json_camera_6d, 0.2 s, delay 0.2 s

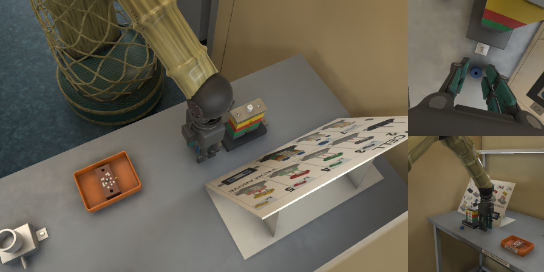R -6 27 801, -7 44 90, 48 80 -35, 37. Camera 760, 7 -43 -90
{"arm": {"position": [-0.006, 0.027, 0.801], "rotation": [0.876, -0.403, 0.266, 0.477, 0.804, -0.355], "gripper": 0.037}}

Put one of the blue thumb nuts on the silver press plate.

{"arm": {"position": [-0.006, 0.028, 0.802], "rotation": [0.876, -0.403, 0.265, 0.477, 0.803, -0.357], "gripper": 0.012}}
